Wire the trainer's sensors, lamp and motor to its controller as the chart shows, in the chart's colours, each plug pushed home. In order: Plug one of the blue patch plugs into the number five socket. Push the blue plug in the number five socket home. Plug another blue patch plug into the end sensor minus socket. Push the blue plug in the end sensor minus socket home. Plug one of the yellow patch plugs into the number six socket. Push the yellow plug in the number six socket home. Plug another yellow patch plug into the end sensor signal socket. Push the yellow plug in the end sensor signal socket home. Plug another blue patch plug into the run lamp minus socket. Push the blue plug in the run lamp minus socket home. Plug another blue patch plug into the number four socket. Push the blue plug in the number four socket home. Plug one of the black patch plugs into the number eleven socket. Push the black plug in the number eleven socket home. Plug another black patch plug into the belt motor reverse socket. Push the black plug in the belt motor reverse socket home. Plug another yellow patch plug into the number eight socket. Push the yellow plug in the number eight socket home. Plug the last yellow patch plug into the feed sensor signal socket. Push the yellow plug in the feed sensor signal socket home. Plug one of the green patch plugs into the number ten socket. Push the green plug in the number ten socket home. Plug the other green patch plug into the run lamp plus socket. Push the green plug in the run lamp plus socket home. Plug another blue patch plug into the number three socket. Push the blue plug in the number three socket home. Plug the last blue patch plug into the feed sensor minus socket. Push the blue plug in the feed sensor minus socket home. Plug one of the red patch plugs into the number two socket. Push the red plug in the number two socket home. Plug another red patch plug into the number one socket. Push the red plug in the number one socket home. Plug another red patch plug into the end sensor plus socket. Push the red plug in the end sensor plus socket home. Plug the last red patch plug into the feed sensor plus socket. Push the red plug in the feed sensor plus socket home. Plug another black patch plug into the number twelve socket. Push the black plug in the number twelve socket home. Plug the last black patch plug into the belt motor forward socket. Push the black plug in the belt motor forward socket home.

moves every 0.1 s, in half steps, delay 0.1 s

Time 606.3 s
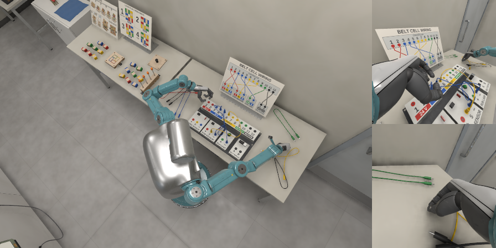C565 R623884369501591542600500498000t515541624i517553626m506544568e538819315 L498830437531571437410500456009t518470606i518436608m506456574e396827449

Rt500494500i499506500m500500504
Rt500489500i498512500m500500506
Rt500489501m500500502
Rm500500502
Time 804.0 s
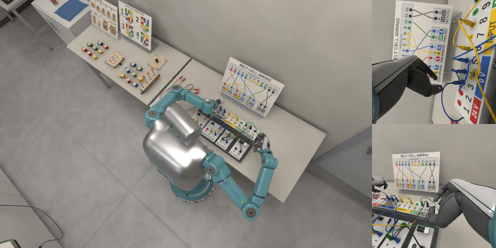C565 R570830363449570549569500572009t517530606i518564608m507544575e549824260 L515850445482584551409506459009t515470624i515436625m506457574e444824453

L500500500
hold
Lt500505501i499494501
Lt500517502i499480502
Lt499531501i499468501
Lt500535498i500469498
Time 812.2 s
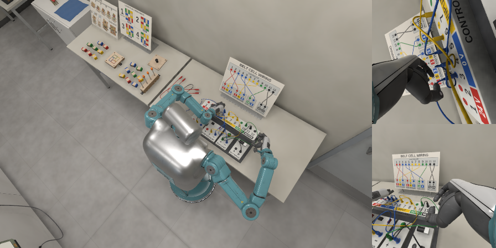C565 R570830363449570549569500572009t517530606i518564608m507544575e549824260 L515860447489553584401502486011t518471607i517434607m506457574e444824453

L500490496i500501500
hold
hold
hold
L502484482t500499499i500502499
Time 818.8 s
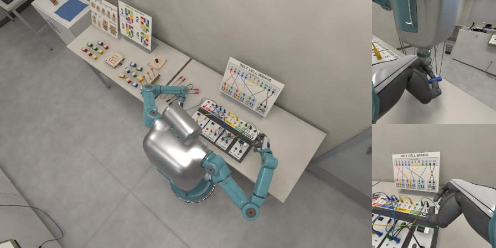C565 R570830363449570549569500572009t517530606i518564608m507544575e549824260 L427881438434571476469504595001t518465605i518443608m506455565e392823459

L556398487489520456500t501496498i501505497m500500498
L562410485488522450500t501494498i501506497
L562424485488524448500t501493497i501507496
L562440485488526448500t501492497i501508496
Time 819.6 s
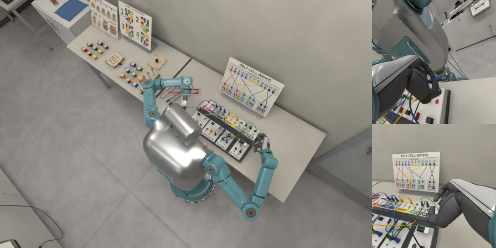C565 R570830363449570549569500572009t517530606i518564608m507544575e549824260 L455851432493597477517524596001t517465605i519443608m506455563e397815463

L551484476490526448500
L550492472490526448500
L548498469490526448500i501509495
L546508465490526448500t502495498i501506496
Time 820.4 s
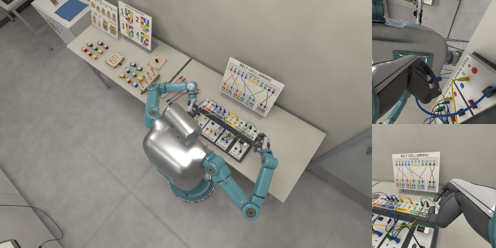C565 R570830363449570549569500572009t517530606i518564608m507544575e549824260 L477854418547578458562505579001t518465606i519443608m506455563e403824461

L532580468497516461500t501494497i501507496
L520574480498512470500t501493497i501508496
L511560489499508478500t501492496i501508495
L504536497499504488500t501490495i502509495
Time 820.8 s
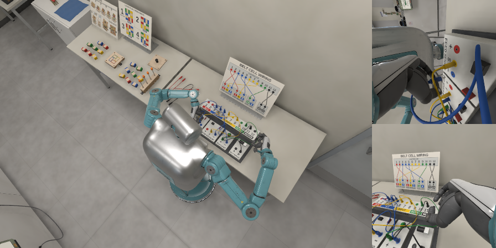C565 R570830363449570549569500572009t517530606i518564608m507544575e549824260 L484869412560562450569490571001t518465606i518443608m506455563e404834456

Lt501491496
Lt500494498i501506497
Lt500496499i500504498
L500500500
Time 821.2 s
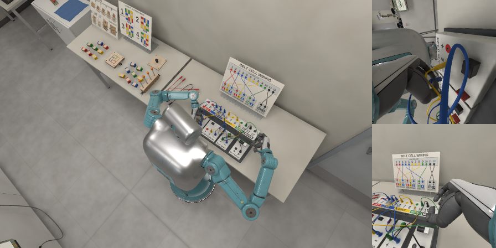C565 R570830363449570549569500572009t517530606i518564608m507544575e549824260 L484872411562560449570488571001t517465606i519443608m506455563e404837455

hold
hold
L500498500492488513500
L500496502485476522500
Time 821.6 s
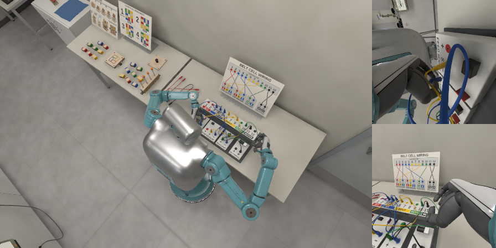C565 R570830363449570549569500572009t517530606i518564608m507544575e549824260 L484871411561561450568491573001t517465606i518443608m506455563e404837454

L500500502488482519500
L500506502e498496502
L500508500
L500510500
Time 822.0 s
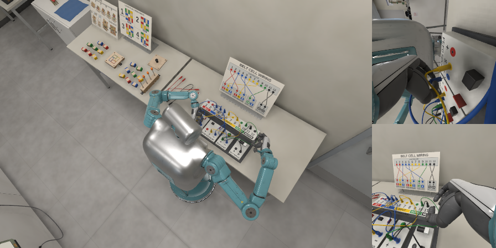C565 R570830363449570549569500572009t517530606i518564608m507544575e549824260 L484872412560564452562501578001t517465606i518443608m506455563e403836454

L500512500
L500510500
hold
L500502500
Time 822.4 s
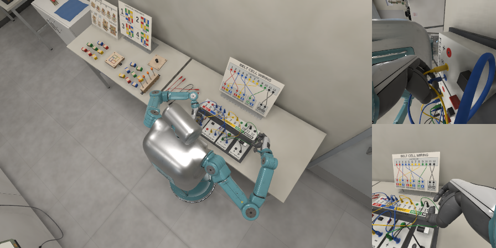C565 R570830363449570549569500572009t517530606i518564608m507544575e549824260 L484874412560564452562501578001t517465606i518443608m506455563e403837454

hold
hold
L500504500
L500506500
L500508500
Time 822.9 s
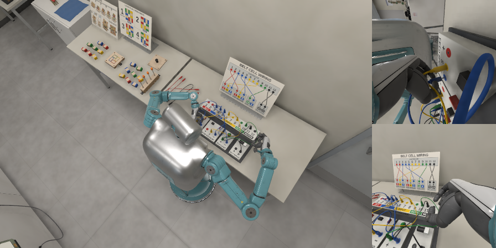C565 R570830363449570549569500572009t517530606i518564608m507544575e549824260 L484874412560564452562501578001t517465606i518443608m506455563e403837454

L500508500t501494497i501506497
L502508500t501493497i501507497
L502508500t502492497i502508496
L500508500t502492497
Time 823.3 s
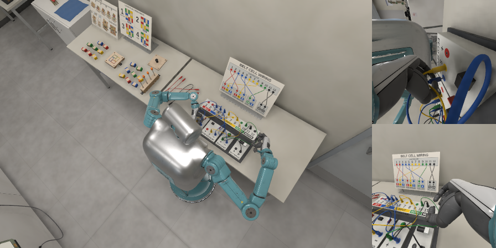C565 R570830363449570549569500572009t517530606i518564608m507544575e549824260 L484875412560564452562501578001t516464605i518443608m506455563e403838454

Lt502491496i502510495
Li501510494
hold
hold
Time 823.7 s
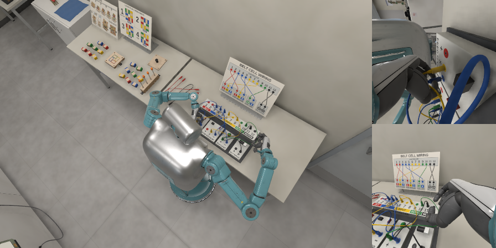C565 R570830363449570549569500572009t517530606i518564608m507544575e549824260 L484876412560564452562501578000t517464606i518443608m506455563e403838454

hold
Lt502492496i502509495m500500501
Lt502497498i501503497m500501505
Lt501503501i500497499m500499507
Lt501505502i499495500m500501509
Li499495501m500501508
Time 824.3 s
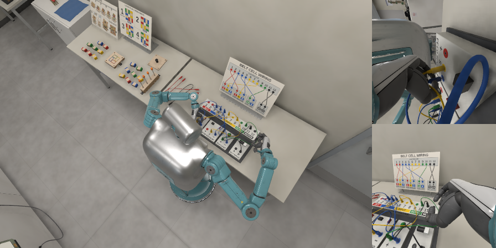C565 R570830363449570549569500572009t517530606i518564608m507544575e549824260 L484876412560564452562500578001t517465605i519441607m506455567e403838454

Lt500504501m500501504
L500490498497500496500t500502500i500499500m500500502
L502476498493500491500
L502472498491500487500
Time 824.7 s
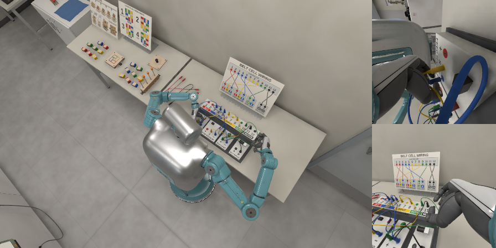C565 R570830363449570549569500572009t517530606i518564608m507544575e549824260 L484875411561562451562501578008t518470607i518437608m506456574e402838454

L500478500490500487500t500499500
L500488500491500489500
hold
L500498500
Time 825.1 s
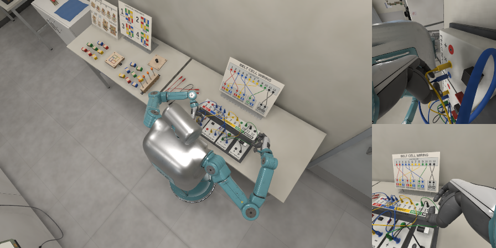C565 R570830363449570549569500572009t517530606i518564608m507544575e549824260 L485870411566553447562500578008t518469607i518437608m506456574e400838453

hold
L500500500
Lt500498499i500503500
Lt500495499i500505500
L500502500t500496500
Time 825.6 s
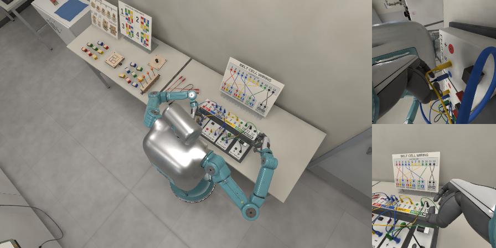C565 R570830363449570549569500572009t517530606i518564608m507544575e549824260 L485870411566553447562500578007t518469607i518437608m506456574e400838453

Lt500497500i501505500
Li501505500
Lt500498500i501505500
Lt500498500i500505500
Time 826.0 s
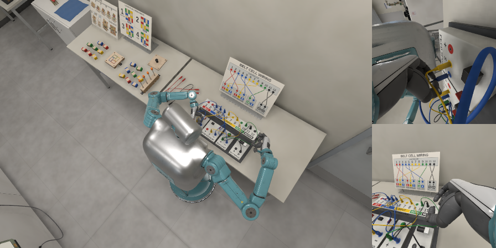C565 R570830363449570549569500572009t517530606i518564608m507544575e549824260 L485870411566553447562500578000t518464606i519444608m506456574e400838453

Lt500501499i500502499
Lt501497498i501505497m500500498
L500502500t501495497i501506496m500500497
L500504500i501505497m500500497
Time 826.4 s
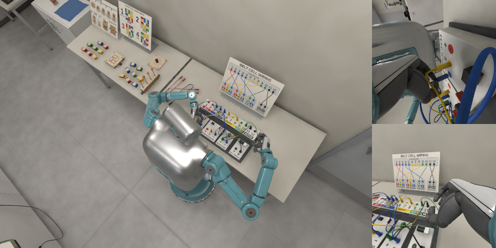C565 R570830363449570549569500572009t517530606i518564608m507544575e549824260 L485870411566553447562500578000t518464606i519446608m507456574e400838453

L502508500m500500497
L502510502t500494498i501506497m500500497
L500510502500502500500t500493497i501507496m500500497
Li502508496m500500497
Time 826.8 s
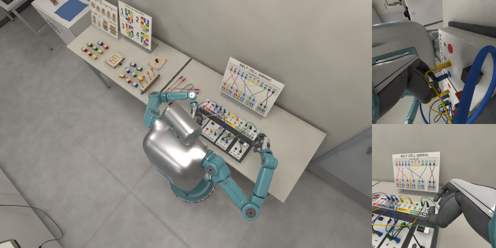C565 R570830363449570549569500572009t517530606i518564608m507544575e549824260 L485871411566553447562500578000t518463606i519446608m507456569e401839453

L500510502500500500500t501491496i502509495m500500497
Lt501490495i502510494m500500497
Li500511493m500500497
Lm500500497
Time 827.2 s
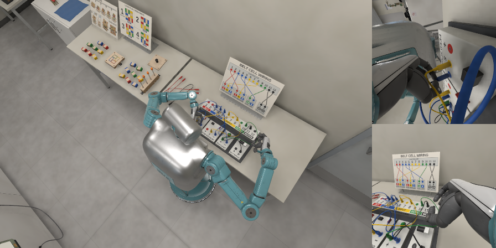C565 R570830363449570549569500572009t517530606i518564608m507544575e549824260 L485871411566553447563500578000t518463606i520446608m507456566e401839453

L502512504m500499498
L502514504
L501518506
L502518504
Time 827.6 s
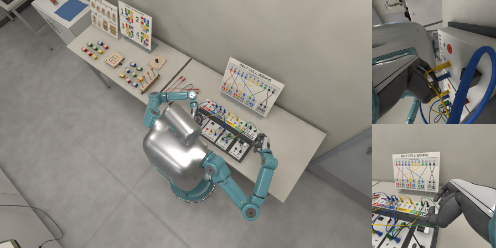C565 R570830363449570549569500572009t517530606i518564608m507544575e549824260 L485871411566553447563500578000t518463606i521446608m507455563e401839452

L502512504
hold
L502512504
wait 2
L500506502
L500502500500500500500t501495497i500505496m500501503
